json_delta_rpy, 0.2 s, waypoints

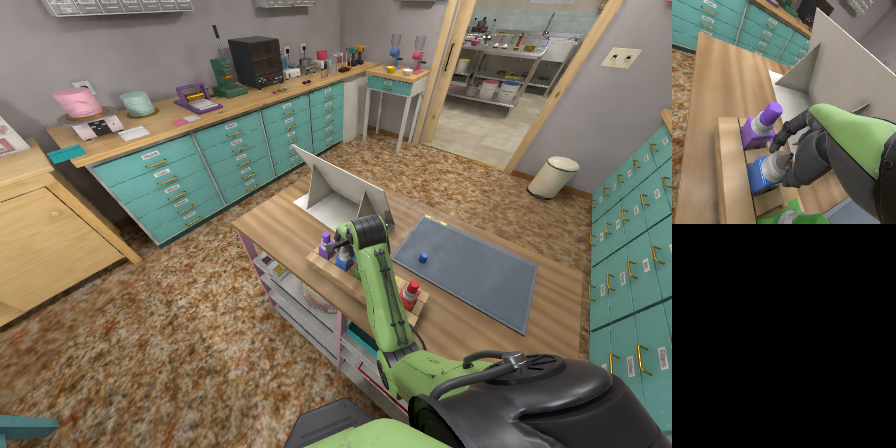R 520 -176 116, 0 0 -100, 100 -9 0, 6, tips -2 31 124, 32 60 125, 7 45 69, -11 41 62. Base. Head -17 46. Camera 127 -24 666, 66 -21 -72, -30 -95 0

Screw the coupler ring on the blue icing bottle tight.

{"arm": {"position": {"x": 0.1, "y": 0.1, "z": 0.2}, "rotation": {"roll": -0.1, "pitch": 0.0, "yaw": -0.1}, "grip": 0.00, "thumb": {"thumb_x": 11.3, "thumb_y": 7.8, "thumb_z": 0.0}, "index": {"index_x": -6.0, "index_y": -9.6, "index_z": -2.3}, "middle": {"middle_x": 0.0, "middle_y": 0.0, "middle_z": -0.8}, "ring": {"ring_x": 0.0, "ring_y": 0.0, "ring_z": 0.1}}}
